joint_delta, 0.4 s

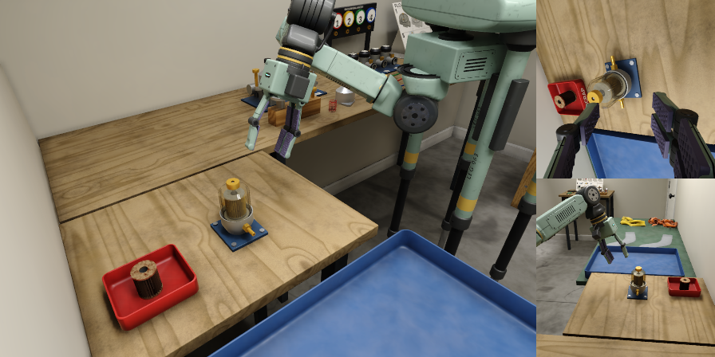R joints 36 112 -62 106 -80 94 155, 682 205 174, 38 18 -91, -89 -18 -41, 60. Torso joints 576. Base. Camera 789 769 463, -15 -83 -54, -98 21 -5

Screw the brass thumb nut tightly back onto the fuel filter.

done
